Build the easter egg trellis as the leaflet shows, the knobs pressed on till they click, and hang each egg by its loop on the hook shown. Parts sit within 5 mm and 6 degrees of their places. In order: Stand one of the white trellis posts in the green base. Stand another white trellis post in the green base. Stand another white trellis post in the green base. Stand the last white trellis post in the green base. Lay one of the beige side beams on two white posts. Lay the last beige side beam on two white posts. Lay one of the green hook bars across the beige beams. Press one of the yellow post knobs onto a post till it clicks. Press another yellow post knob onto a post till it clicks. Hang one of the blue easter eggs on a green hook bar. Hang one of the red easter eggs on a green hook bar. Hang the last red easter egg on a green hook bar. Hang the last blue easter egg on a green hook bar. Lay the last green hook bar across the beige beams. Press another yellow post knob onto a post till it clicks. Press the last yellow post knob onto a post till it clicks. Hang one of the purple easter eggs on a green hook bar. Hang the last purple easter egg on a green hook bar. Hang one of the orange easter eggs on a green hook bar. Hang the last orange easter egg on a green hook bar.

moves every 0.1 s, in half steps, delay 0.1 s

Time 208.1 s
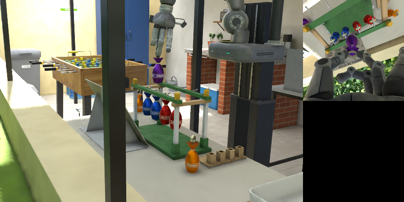C513 R509530624485598491506491401020t500474676i530626655m500518679r470475619e584402675

R517512564501482497500
R511512542501488497500
R506508519
hold
hold
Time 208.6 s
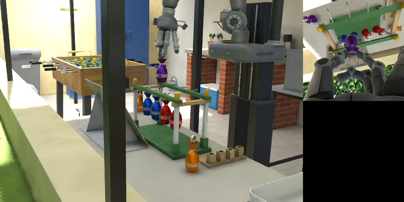C513 R513533639487598489521492403020t500474676i530626655m500518679r470475619e591401676

hold
B499500500
B491500500
B476500500
B462500499
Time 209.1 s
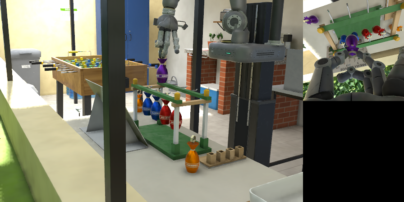C513 R514533639487599489521492403020t500474676i530626655m500518679r470475619e593401676

R507496505499500503500 B453500499
B450500499
B453500499
B462500499
B475500500
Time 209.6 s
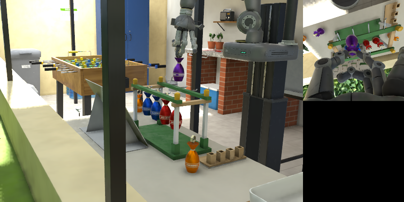C513 R537533651486598489521492403020t500474676i530626655m500518679r470475619e615401687

hold
hold
R497514515 B500500500
R505524538500496500500
R518536558500490500500
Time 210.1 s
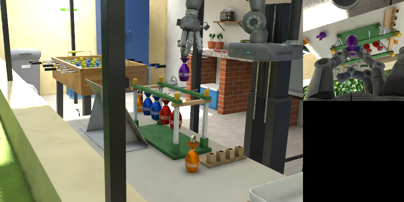C513 R542534655487598489521492402020t500474676i530626655m500518679r470475619e620401691

R523552567500484500500
R519570563500480500500
R514580554500480500500
R504588541500478500500
R492590527503478501500
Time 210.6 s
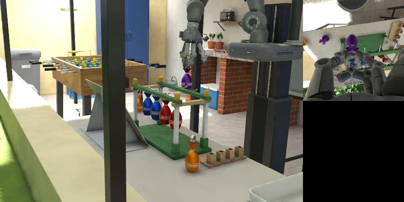C513 R547551671489598486535491407020t500474676i530626655m500518679r470475619e610403697

R479584507503482501500
R468572492501486502500
R468550488501492502500
R474528487
R488510491
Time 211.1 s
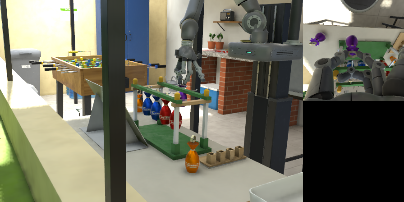C513 R541572673491598485549492413020t500474676i530626655m500518679r470475619e584414703

hold
R500498500
hold
R496500497
R484498488
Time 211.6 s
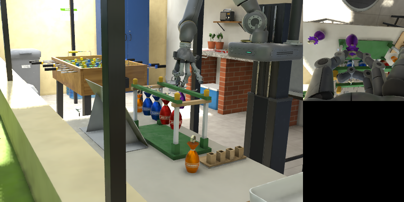C513 R539573672490598486549492413020t500474676i530626655m500518679r470475619e582415701

R472496479
R464500476
R463504479
R474510487
R490516494
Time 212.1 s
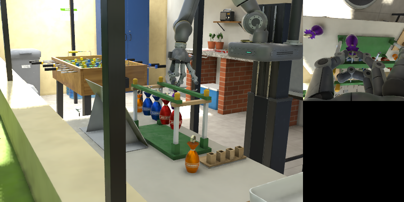C513 R532573667490599486549492413020t500474676i530626655m500518679r470475619e578417699

R497512499
hold
hold
hold
hold
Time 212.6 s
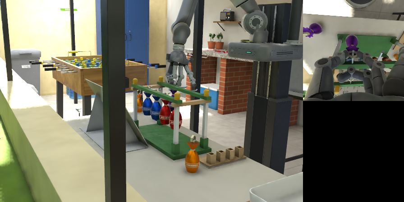C513 R530576667490598486550492413020t500474676i530626655m500518679r470475619e575419698

Rt500485499m500507499
Rt500486499
Rt500486499m500506499
Rm500510500
Rt500501500m500510500
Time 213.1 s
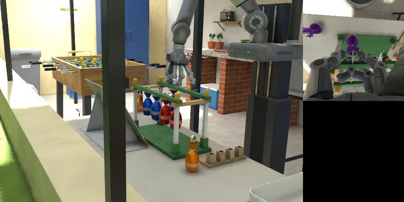C513 R530576667490598486549492413038t500462675i530626655m500523678r470475619e575419698

Rt500504501m500507501
Rt500505500m500503500
Rt500504500m500501500
hold
hold
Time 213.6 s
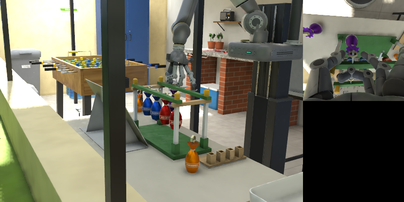C513 R530576667490598486549492413045t500464676i530626655m500532678r470475619e575419698

R499478498
R500454500
R496436509
R490430524501500497500
R476440552502500495500
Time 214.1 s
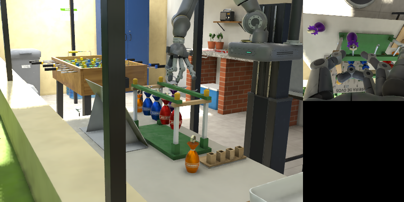C513 R530565668490599486549493413044t500465676i530626655m500532678r470475619e583414700

R462462580503500494500
R456492595504498491500
R457520597504500491500
R460544590505500493500
R463558582505500493500
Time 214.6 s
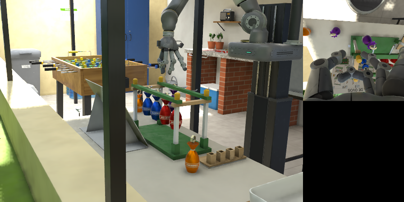C513 R519561691497599489549492413044t500465676i530626655m500532678r470475619e584415710

R467572573505500493500
R471580564505500493500
R476584552504500495500
R483580539504500498500
R490562524
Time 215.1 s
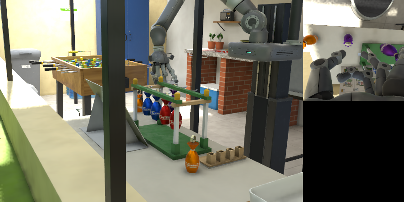C513 R511583709504600492549491413044t500465676i530626655m500532678r470475619e567432720

R495544512
R499522503
hold
hold
hold
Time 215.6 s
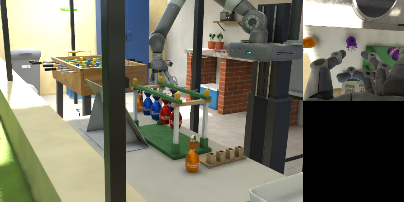C513 R510591711504600493549492413044t500465676i530626655m500532678r470475619e562439722

R500526500e484516491
R498550501e471534493
R497552499e472538499
R500542500e480530502
R503524501e488518500
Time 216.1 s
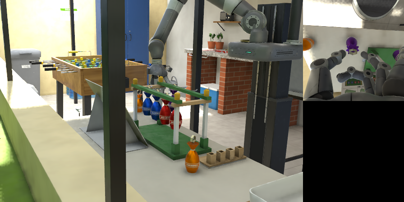C513 R510601711504600493549492413044t500465676i530626655m500532678r470475619e556446722

Re497506499
hold
hold
Rt500510500m500491500
Rm500493501
Rm500493501
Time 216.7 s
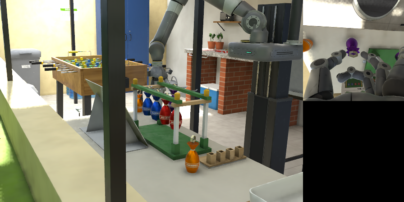C513 R510602711504600493549492413041t500467676i530626655m500531678r470475619e556447722

Rm500492500
Rm500491499
Rm500491499
Rt500502501m500490499
Rm500490499
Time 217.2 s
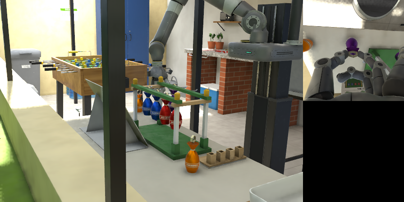C513 R510602711504600493549492413023t500474676i530626655m500520679r470475619e556447722

Rt500505500m500489498
Rt500507499m500487496
Rt500509497m500486494
Rt500511496m500486495
R502500499
R504482495
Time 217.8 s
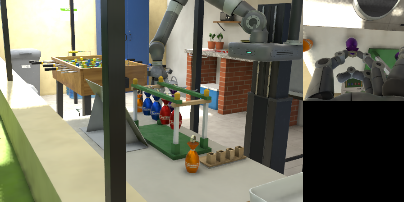C513 R510602711504600493549492413020t500474677i530626655m500518680r470475619e556447722

R511460487502500499500
R531440469
R548432451
R559432440
R563436436499500498500
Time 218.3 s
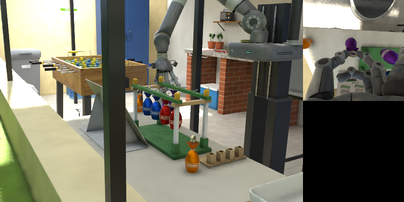C513 R518588703504600494549493413020t500475676i530626655m500518680r470475619e563435717

R565442432
R568446433
R572450431
R572454431
R573460430
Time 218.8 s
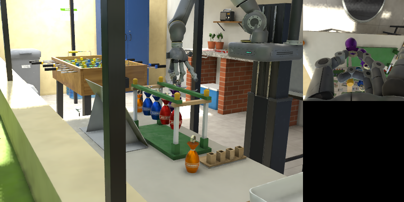C513 R537573684504600494549493413020t500475676i530626655m500518680r470475619e578418705

R574466427
R574476423
R573484421
R567490415
R560498410
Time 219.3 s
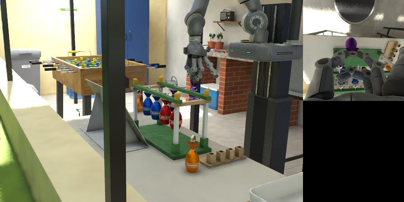C513 R558565663504600494549493413020t500475676i530626655m500519680r470475619e593409693

R552506403
R543510399
R532514396
R525518395
R514520401
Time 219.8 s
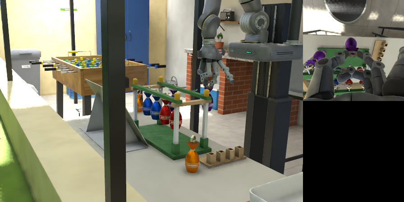C513 R570568636504600494549493413020t500475676i530626655m500519680r470475619e593410678

R506522412
R497522436
R490518462
R491508484
hold
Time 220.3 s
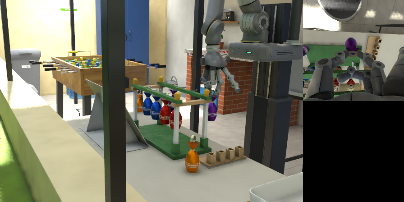C513 R570573617505600494549492413020t500475676i530626655m500519680r470475619e588417663

R500500500
hold
R497500499
R488496495
R477494487
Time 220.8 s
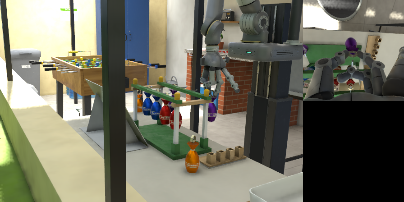C513 R570573617504600493549492413020t500475676i530626655m500519680r470475619e587417663

R469496481
R469500481
R470504482
R475506488
R485512494
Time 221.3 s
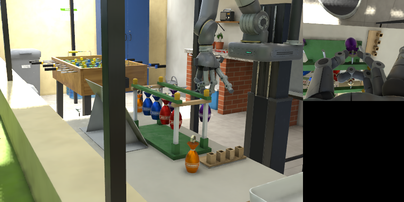C513 R562573612505600493549492413020t500475676i530626655m500519680r470475619e583420662

R494514497
hold
R502502499
hold
hold
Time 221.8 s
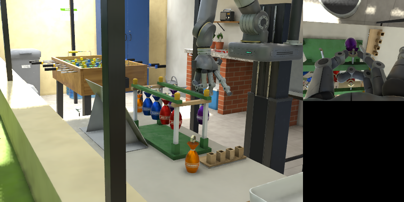C513 R560576611504600493549492413020t500475676i530626655m500518680r470475619e581422660

Rt500489500m500509500
Rt500485499m500507499
hold
Rt500491499m500508499
Rt500499500m500508499
